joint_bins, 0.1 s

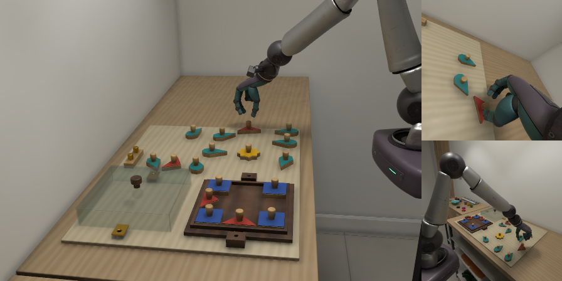R joints 34 23 -5 107 -18 14 26, 469 -326 87, 0 0 -100, 67 -75 0, 32, tips 15 23 124, 24 70 125, 7 70 125, -10 40 66, -22 39 60. Torso joints 643. Base. Camera 684 1126 626, -6 -92 -40, -100 8 -4

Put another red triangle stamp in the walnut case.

129 129 128 129 128 127 127 85 128 128 128 128 128 128 128 128 128 128 128 128 128 128 128 128 128 128 128
